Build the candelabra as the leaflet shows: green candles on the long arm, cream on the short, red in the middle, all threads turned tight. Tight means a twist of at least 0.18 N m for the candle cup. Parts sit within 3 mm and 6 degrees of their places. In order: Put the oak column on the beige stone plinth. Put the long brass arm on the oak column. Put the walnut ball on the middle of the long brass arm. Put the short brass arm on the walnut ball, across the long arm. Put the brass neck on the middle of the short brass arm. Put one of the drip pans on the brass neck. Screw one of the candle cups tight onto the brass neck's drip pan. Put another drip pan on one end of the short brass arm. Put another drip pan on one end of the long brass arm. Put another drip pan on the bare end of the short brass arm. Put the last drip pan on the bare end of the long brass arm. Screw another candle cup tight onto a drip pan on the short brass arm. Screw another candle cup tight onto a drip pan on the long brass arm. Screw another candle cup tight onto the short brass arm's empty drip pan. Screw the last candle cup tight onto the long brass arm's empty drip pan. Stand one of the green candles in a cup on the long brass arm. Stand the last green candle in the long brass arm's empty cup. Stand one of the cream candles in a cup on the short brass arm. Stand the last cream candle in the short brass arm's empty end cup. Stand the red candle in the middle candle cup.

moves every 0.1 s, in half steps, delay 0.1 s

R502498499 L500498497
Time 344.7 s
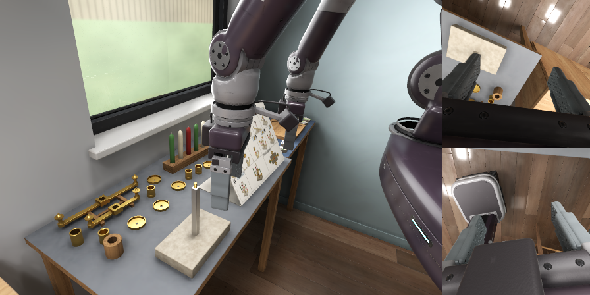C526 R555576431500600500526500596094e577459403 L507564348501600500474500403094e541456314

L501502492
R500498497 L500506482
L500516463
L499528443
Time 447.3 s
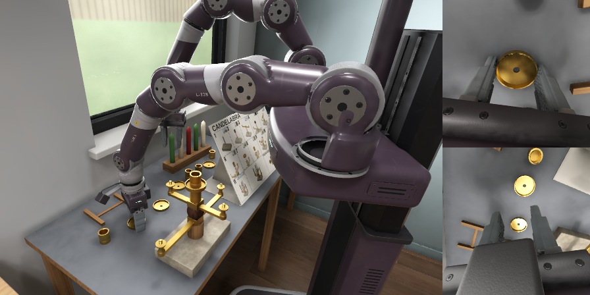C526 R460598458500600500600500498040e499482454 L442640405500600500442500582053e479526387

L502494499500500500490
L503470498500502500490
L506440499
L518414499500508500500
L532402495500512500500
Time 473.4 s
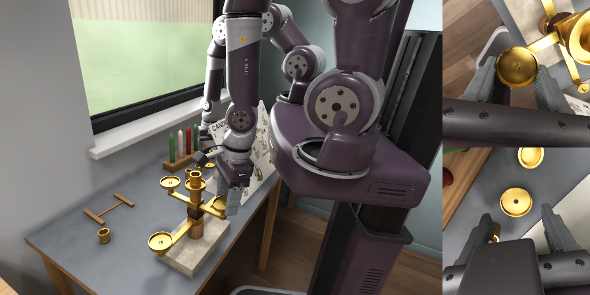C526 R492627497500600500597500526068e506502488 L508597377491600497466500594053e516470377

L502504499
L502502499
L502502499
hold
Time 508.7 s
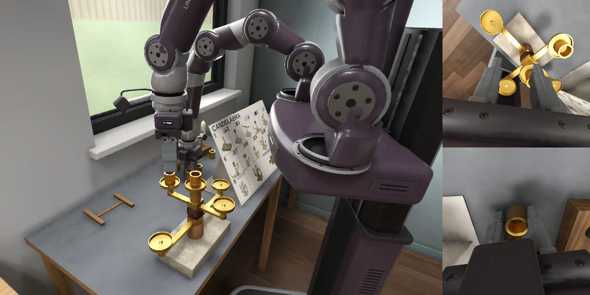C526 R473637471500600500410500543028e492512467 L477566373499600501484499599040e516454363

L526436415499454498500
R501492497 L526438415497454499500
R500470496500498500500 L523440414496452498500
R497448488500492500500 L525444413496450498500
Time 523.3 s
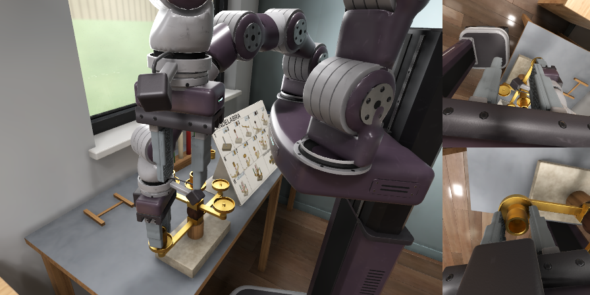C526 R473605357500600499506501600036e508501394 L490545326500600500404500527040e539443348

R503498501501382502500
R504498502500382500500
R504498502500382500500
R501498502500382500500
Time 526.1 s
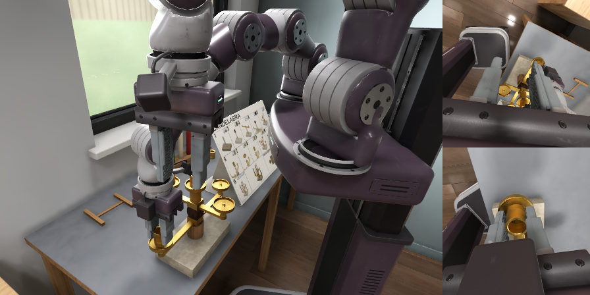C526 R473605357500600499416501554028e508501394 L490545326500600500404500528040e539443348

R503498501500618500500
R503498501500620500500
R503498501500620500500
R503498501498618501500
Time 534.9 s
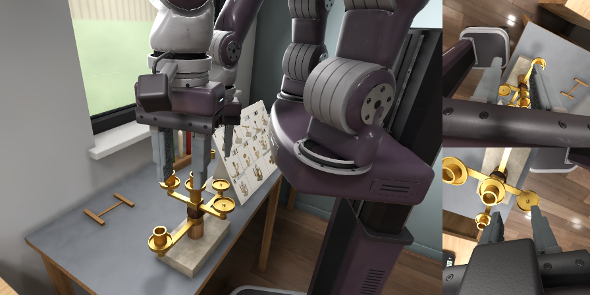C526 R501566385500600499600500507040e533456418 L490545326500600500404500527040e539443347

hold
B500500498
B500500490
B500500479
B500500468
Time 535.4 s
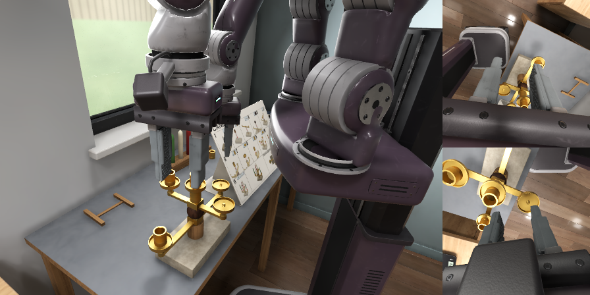C526 R501566386500600500600500505040e533456419 L489545327500600500404500529040e539443348

B500500458
B500500448
B500500439
B500500432
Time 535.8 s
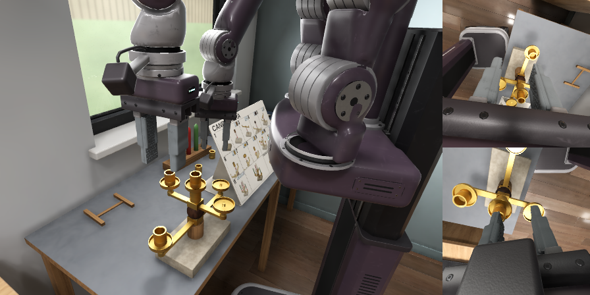C526 R500566396500600499600500492040e536456423 L480545339500600500409500542040e533443352

B500500426
B500500422
B500500419
B500500418
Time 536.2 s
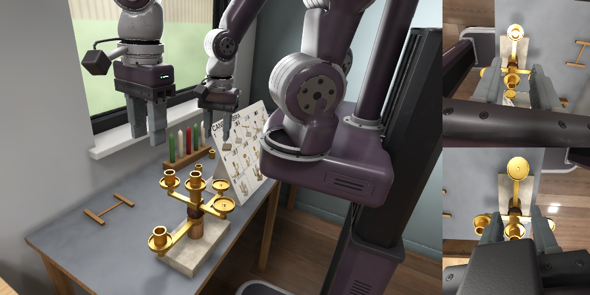C526 R501566412500600499596500470040e542456430 L469545360500600500420500560040e524443361

B500500418
B500500421
B500500425
B500500431
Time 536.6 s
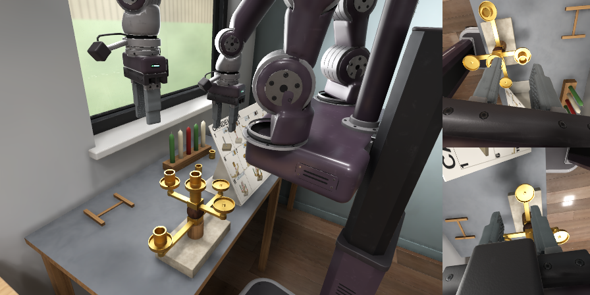C526 R506566428500600499586500449040e550456436 L463545386500600500437500577040e517443374

B500500437
B500500446
B500500455
B500500465
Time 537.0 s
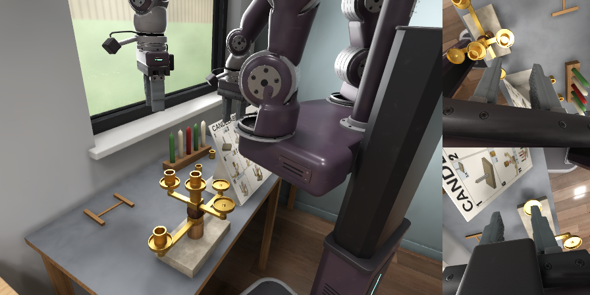C526 R513566439500600499576500435040e558456439 L463545405500600500451500587040e513443384

B500500476
B500500488
B500497496
B501490500
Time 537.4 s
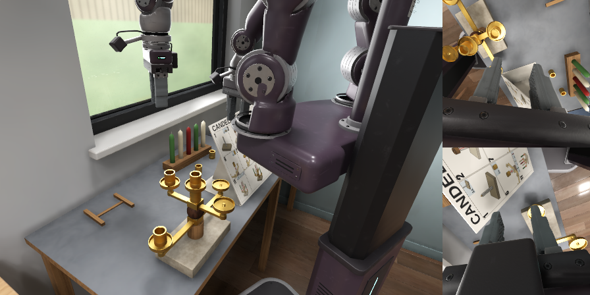C526 R515566442500600499571500430040e561456440 L463545411500600500457500590040e512443389

B503479501
B505469500
B507459499
B508451499
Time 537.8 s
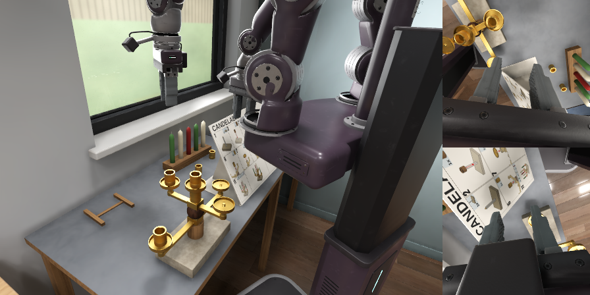C526 R522566449500600500571500430040e567456446 L470545418500600500457500590040e518443394

B508443500
B509438500
B510434499
B511431499
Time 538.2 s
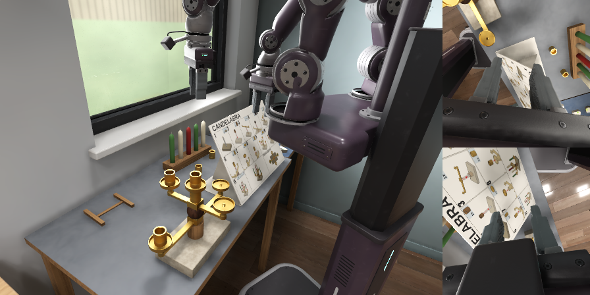C526 R540566466500600499571500430040e584456462 L488545435500600500457500590040e535443410

B511431499
B510432499
B509434499
B509439499
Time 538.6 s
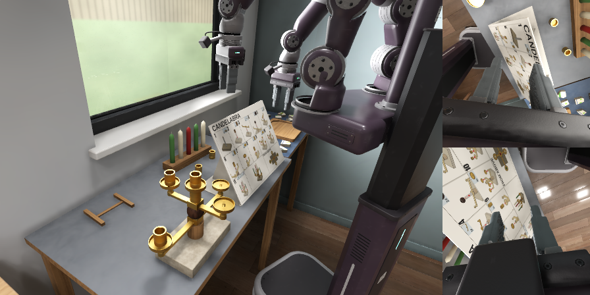C526 R561566487500600499571500430040e605456482 L510545457500600500457500590040e556443431

B509445499
B507452499
B506461499
B505471500
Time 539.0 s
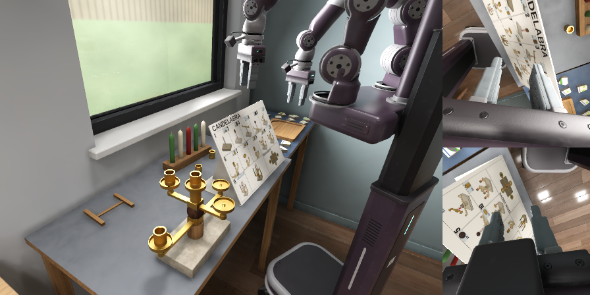C526 R578566503500600499571500430040e622456499 L526545473500600500457500590040e573443448

B503481500
B501491500
hold
hold
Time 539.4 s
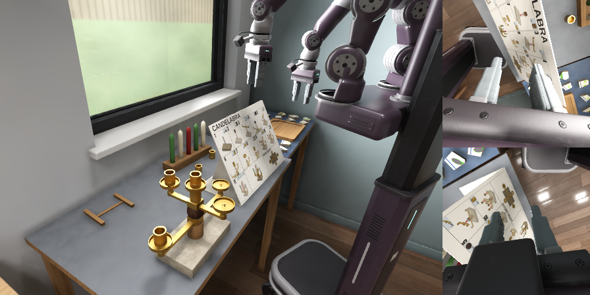C526 R583566508500600499571500430040e629456505 L531545477500600500457500591040e579443454

hold
hold
hold
hold
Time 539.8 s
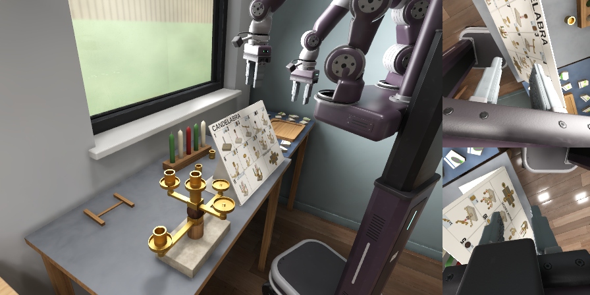C526 R583566507500600499571500430040e629456505 L531545477500600500457500590040e579443454

hold
hold
R510498510 L487498502500490500504
R524496525 L471498505500476500500
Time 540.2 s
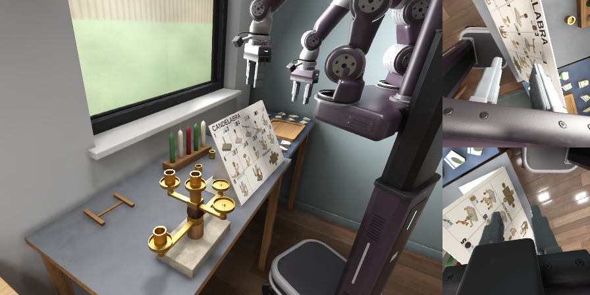C526 R583566507500600499571500430040e629456505 L530545477500600500457500590041e579443454

R545494545 L442498508500456500500
R562494564 L419498512500438500500
R572494576 L402500513500426502500
R575492578 L396500514500420502500
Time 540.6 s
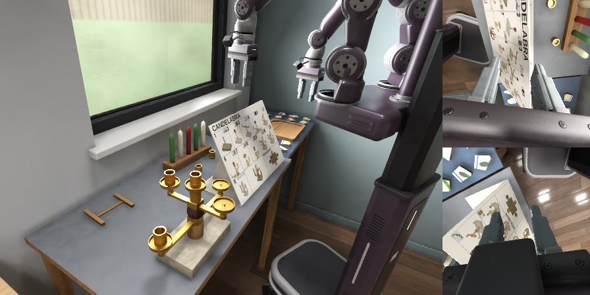C526 R592565518499600499571500429040e634454509 L516545479501600500428501569044e570445457

R577492581 L398504512500418502500
R579492579 L403510511500418502500
R576492576 L417524510500418502500
R571492571 L430536508501418504500
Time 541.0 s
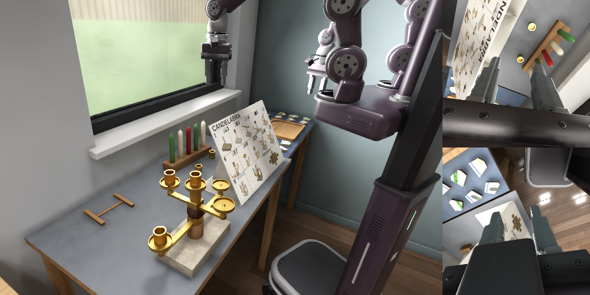C526 R608563535499600499571500429040e644451515 L495547481501600500402501517044e553453461

R553494554503500496500 L446552507501418504500
R537496533 L460566505502418502500
R520498516 L475582504500418502500
L487594502500420502500
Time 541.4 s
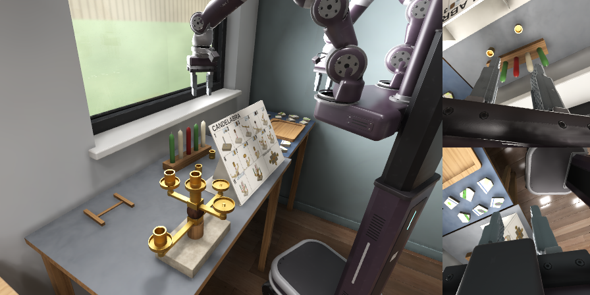C526 R617562545499600499571500429040e649450519 L484559483501600500409501459044e540462464

L496604499502420502500
L502608500502418502500
L504608501500418502500
L504608501500418502500
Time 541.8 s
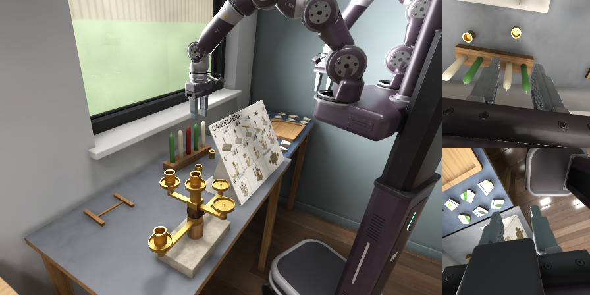C526 R617562545500600500571500430040e650450519 L483581483501600500447501415044e532474467

L502608500502418502500
Re500502500 L504610499502418502500e463574512
L504608499500420502500
L504606501500422502500
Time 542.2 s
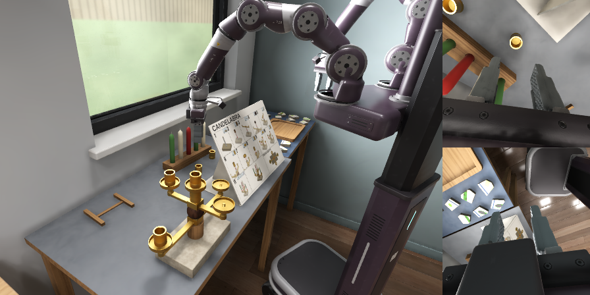C526 R617562545500600500571500430040e650450519 L483604483501600500504500400044e524490469

L504598501502440502500
L504584501502462502500
L502550500502480502500
L502516500
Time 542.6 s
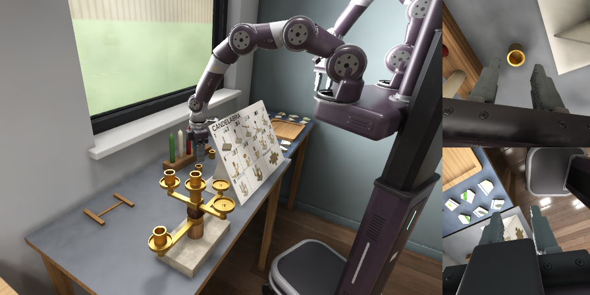C526 R617562545500600500571500430040e650450518 L483624483502600500541499409044e519507471

hold
hold
hold
hold
L502498500
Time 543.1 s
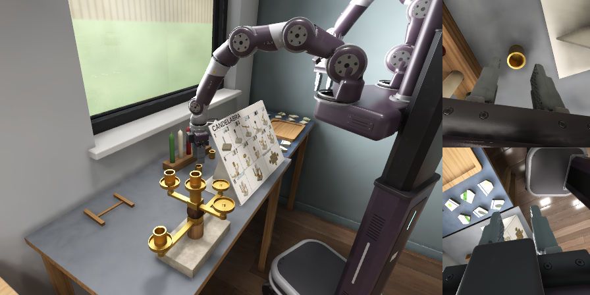C526 R617562545500600500571500429040e650450519 L483625483501600501542500409044e519509471

L502498502
hold
hold
hold
L502514498
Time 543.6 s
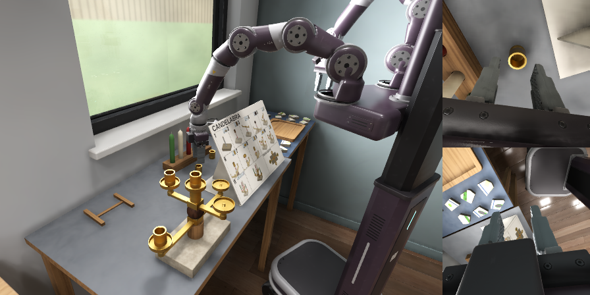C526 R617562545500600500571500430040e650450519 L483625483501600501542500409044e519509471

L504532499
L504544499500502502500
L502546498
L502536498
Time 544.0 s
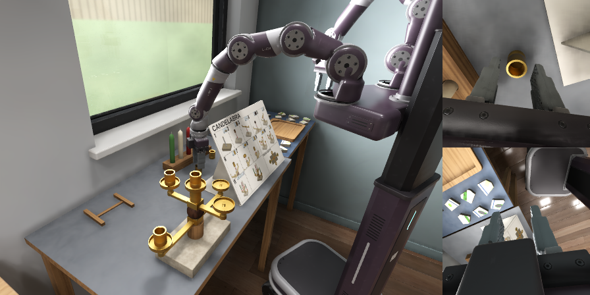C526 R617562545500600500571500430040e650450519 L483632483500600500542500409044e518514471

L502524500
L502510500
L502502500500500500460
L502498498500500500460
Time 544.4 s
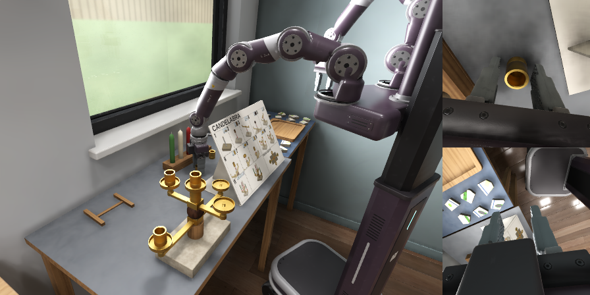C526 R617562545500600500571500430040e650450519 L483637483500600500542500409043e518520471

L502498500500500500470
hold
L502492498
L501468496500496500500
L499438494500490500500
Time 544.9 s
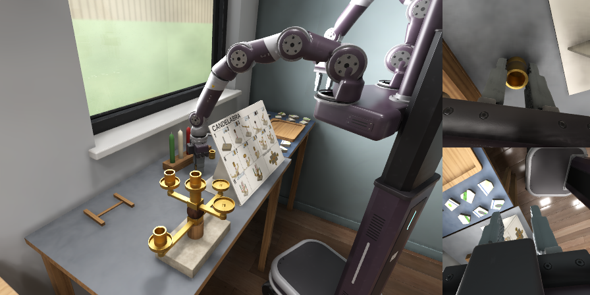C526 R617562545500600500571500430040e650450519 L483637483501600500542500409028e518520471

L495414481500470500500
L494404464500450500500
L490398454500438500500
L489398449498432500500
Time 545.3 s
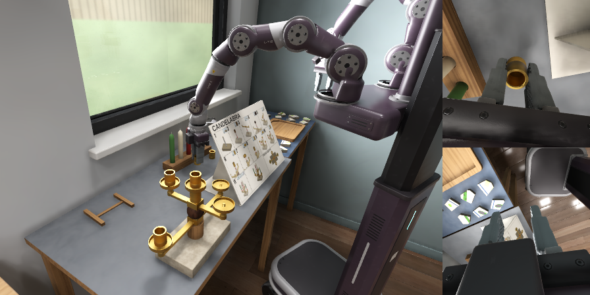C526 R617562545500600500571500430040e650450519 L482621479500600501559501419028e519505468

L489400449498430498500
L488402451500432498500
L493406448500432500500
L498414443498432500500
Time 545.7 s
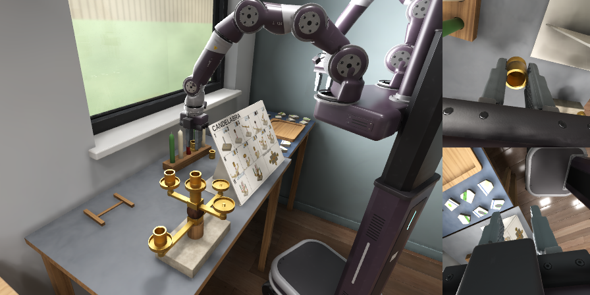C526 R617562545500600500571500430040e650450519 L479601469500600501590500457028e522489460

L506426434498430500500
L511438429500430498500
L518452422500432500500
L525466415500432500500
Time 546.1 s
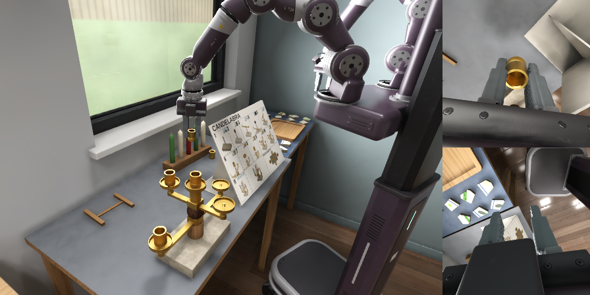C526 R617562545500600500571500429040e650450519 L479586456500600501600500506028e527477452

L535478407498432500500
L542488402498432498500
L544494400500432500500
L544496398500430500500
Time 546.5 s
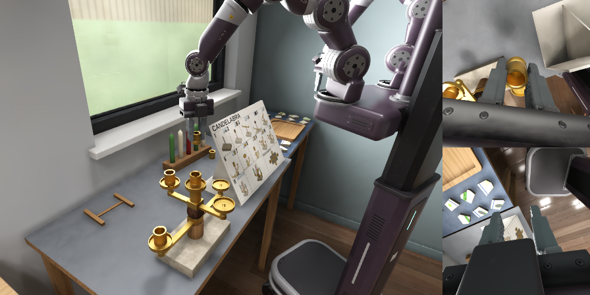C526 R617562545500600500571500430040e650450519 L485581437500600501585500552028e531471441

L545498396498430500500
L545496396498432500500
L544498398498432500500
L546498399498432498500
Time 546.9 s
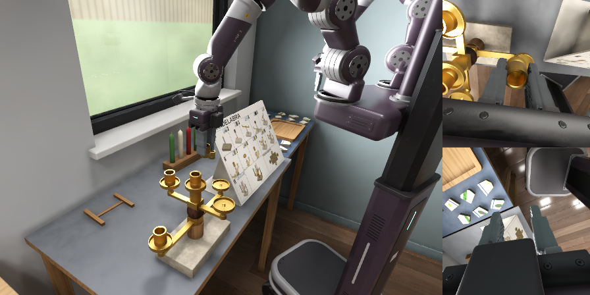C526 R617562545500600500571500429040e650450519 L494581416499600501550500587028e536470429

L546498399498432498500
L544496398498432500500
L544496398498432500500
L544502402498432500500
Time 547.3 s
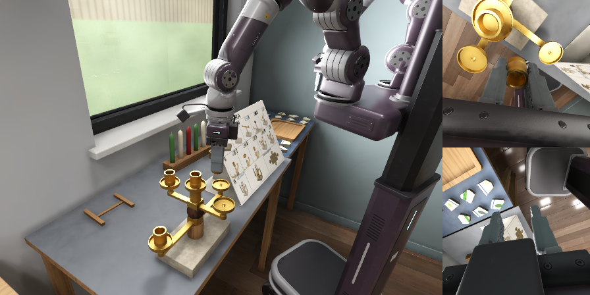C526 R617562545500600500571500429040e650450519 L503581395500600501503499600028e541470417

L531528428498440500500
L518548458498452500500
L507538483498472500500
L503514496
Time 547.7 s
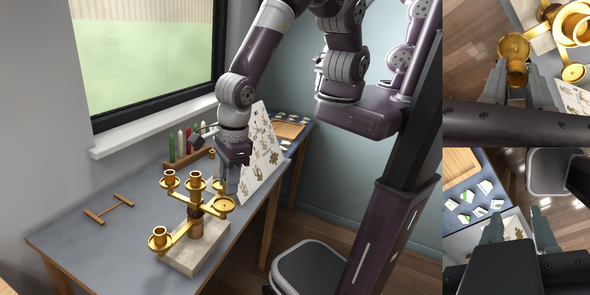C526 R617562545500600500571500429040e650450519 L509587380500600501461499592028e543475407

hold
hold
L492502497500492500500
L483508493500486500500
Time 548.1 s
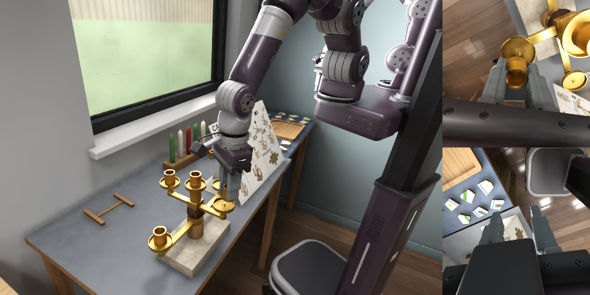C526 R617562545500600500571500429040e650450519 L509589379500600500457500590028e543477407

L487512494500488502500
L494512497500496502500
L502510502
L504506503500504500500
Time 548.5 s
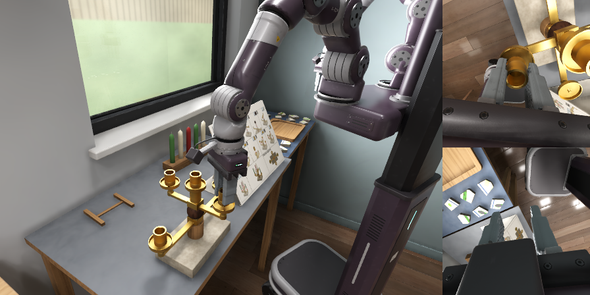C526 R617562545500600500571500430040e650450519 L506591378500600500450500587028e541480406

L502502500500526500500
L502498500500552500500
L502498502500582500500
L502498502500602500500
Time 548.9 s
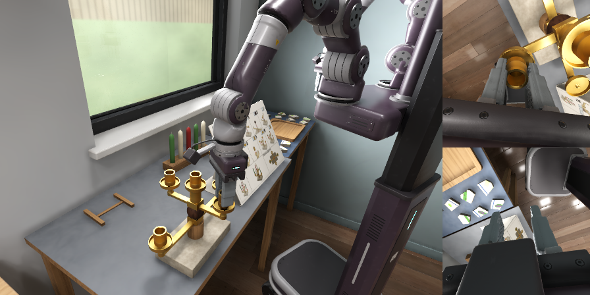C526 R617562545500600500571500429040e650450519 L507593378500600500468500595028e541481405

L502498502500612500500
L502498502500614500500
L502498502500616500500
L502498500500616500500
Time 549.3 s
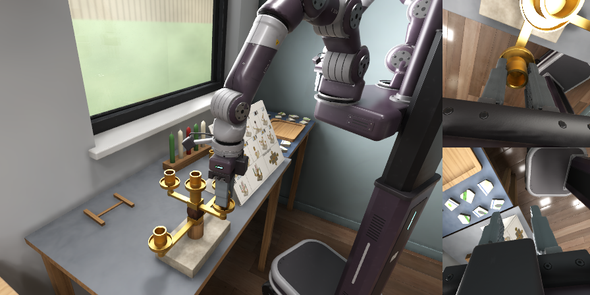C526 R617562545500600500571500430040e650450519 L507593378500600501544500590028e541481405

L502498500500616500500
L502498500500614502500
L502498502500614502500
L502498502500616500500
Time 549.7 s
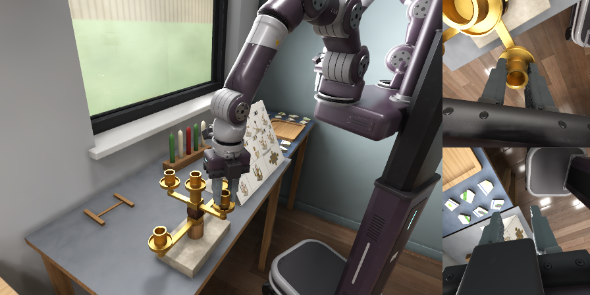C526 R617562545500600500571500429040e650450519 L507593378500600501596500527028e541481405

L502498502500616502500
L502498502500614502500
L502498500500614502500
L502498500500614502500
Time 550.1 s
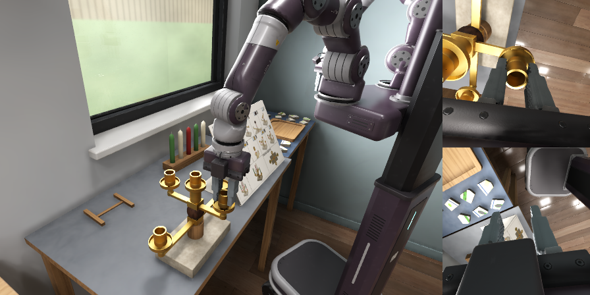C526 R617562545500600500571500430040e650450519 L507593378500600501584500446028e541481405

L502498500500614502500
L502498502500616502500
L502496502500616502500
L502496502500614500500
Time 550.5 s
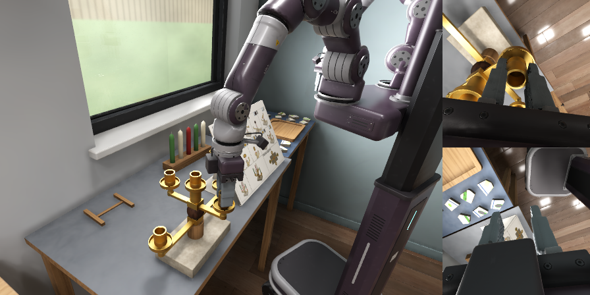C526 R617562545500600500571500429040e650450519 L507593378500600501516501401028e541481405

L502496500500614500500
L502496500500616502500
L502496500500616502500
L502496500500616502500
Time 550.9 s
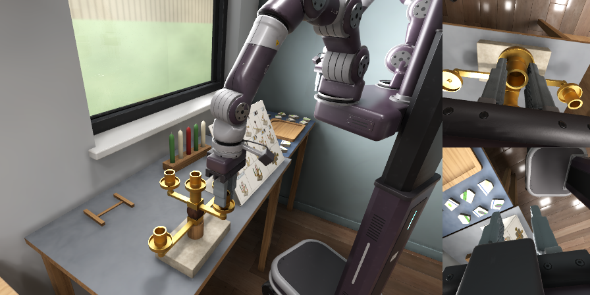C526 R617562545500600500571500429040e650450519 L507593378500600501437500422028e541481405

L502496500500614502500
L502496502500614502500
L502496502500616502500
L502496500500612502500
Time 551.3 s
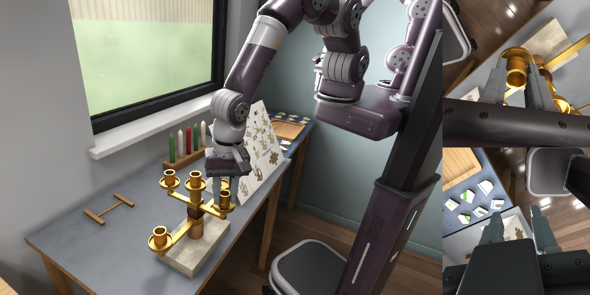C526 R617562545500600500571500429040e650450519 L507593378500600501400500495028e541481406

L502496500500594502500
L502496500500570502500
L502496500500540502500
hold
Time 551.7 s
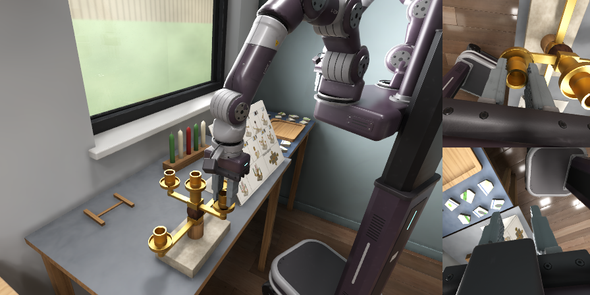C526 R617562545500600500571500429040e650450519 L507593378500600500420500560028e541481406

hold
hold
L502496502500474500510
L504496503500446500508
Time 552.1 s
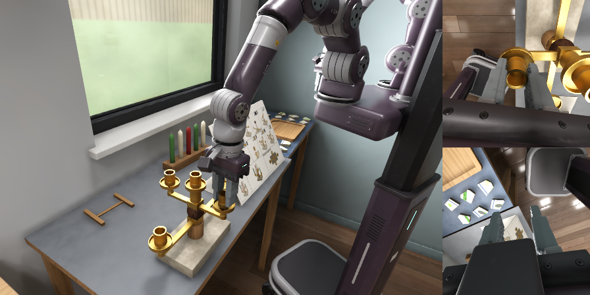C526 R617562545500600500571500429040e650450519 L507593378500600500424500565028e541481406

L504496503500418502500
L502498502500396502500
L502500502502386500500
L502500502502386500500
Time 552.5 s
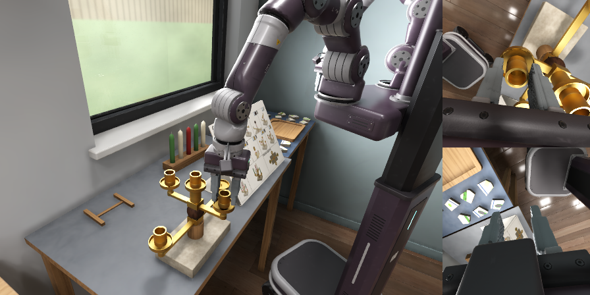C526 R617562545500600500571500430040e650450519 L507592378499600500401499515036e541481406

L502498502500386500500
L502498502500384498500
L502498502500384500500
L502498500500386500500
